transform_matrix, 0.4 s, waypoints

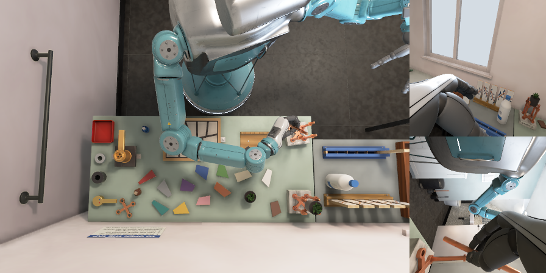R 478 93 145, 18 77 -61, -80 48 36, 5, tips 15 36 124, 21 56 125, 4 56 125. L 440 375 307, 38 -69 -62, -91 -41 -11, 96, tips 15 12 123, 21 -106 124, 4 -106 125. Base. Camera 496 -254 1111, -10 3 -99, 35 94 -1
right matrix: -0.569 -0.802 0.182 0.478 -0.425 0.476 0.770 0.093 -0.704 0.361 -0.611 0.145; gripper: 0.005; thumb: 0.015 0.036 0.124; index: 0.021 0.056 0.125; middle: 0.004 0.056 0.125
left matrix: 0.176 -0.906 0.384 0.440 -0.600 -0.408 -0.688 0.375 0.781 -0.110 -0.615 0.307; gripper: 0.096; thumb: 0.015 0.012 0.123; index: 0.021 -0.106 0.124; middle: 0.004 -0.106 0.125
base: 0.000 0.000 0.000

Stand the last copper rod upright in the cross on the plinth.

right matrix: -0.306 -0.929 0.209 0.475 -0.444 0.333 0.832 0.107 -0.842 0.161 -0.514 0.150; gripper: 0.000; thumb: 0.016 0.046 0.121; index: 0.021 0.050 0.123; middle: 0.005 0.053 0.123
